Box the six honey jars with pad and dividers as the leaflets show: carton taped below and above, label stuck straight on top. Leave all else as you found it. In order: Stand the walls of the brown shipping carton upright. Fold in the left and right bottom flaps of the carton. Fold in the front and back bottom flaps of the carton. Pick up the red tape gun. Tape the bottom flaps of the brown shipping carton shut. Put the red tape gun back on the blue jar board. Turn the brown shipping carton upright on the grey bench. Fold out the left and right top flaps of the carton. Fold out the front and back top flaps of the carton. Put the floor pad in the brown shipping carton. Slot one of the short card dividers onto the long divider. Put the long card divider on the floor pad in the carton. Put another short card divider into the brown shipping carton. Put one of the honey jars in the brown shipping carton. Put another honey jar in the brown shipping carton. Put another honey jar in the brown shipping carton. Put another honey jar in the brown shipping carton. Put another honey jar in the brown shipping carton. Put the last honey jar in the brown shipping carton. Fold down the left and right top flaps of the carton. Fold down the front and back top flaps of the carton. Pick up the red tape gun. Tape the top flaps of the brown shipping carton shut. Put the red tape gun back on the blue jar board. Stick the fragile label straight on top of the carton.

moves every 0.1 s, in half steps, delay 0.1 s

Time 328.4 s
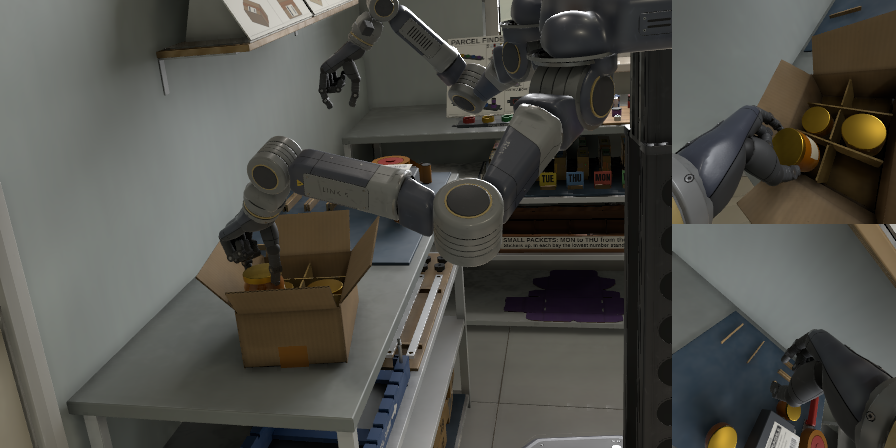C519 R497592710500600500401500515022t515521624i515573625m506544574r490540566l478539559e576595724 L459631562503600502567499426038t515488625i515416626m506455563r490458556l478459551e539596503

L504538501
L504546501
L503544499e505516506
L503538499e504512505
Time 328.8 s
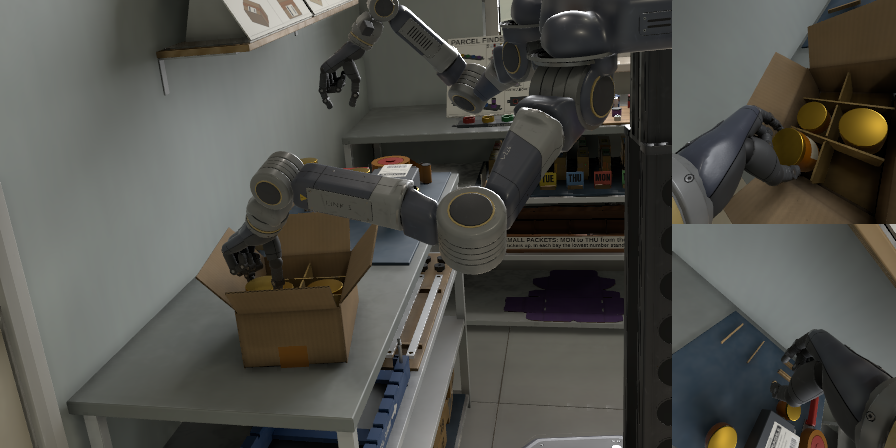C519 R497592710500600500401500515022t515521624i515573625m506544574r490540566l478539559e576595724 L459638562503600502567499426038t515488625i515416626m506455563r490458556l478459551e540600504

L504530498e504512505
L504522498
L503516499
L502508501
